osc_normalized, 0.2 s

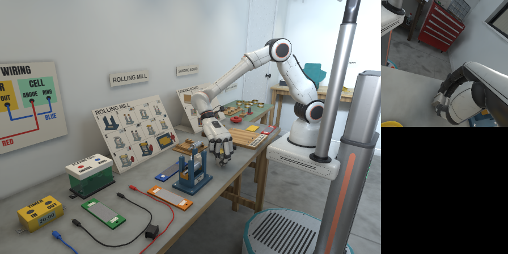R 281 450 35, -4 2 -100, -95 30 4, 22, tips 21 45 176, 34 88 178, 9 88 178, -14 58 81, -31 58 73. Base. Camera -262 1239 527, 64 -69 -33, -73 -68 0

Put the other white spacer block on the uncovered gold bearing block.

[-0.003, -0.001, 0.000, 0.000, 0.000, 0.000, 0.89, 0.000, 0.000, 0.000, 0.000, 0.000, 0.000, 0.000, 0.000, 0.000, 0.002, 0.010, -0.010, -0.004, 0.006, -0.009, 0.000, 0.000, 0.000]
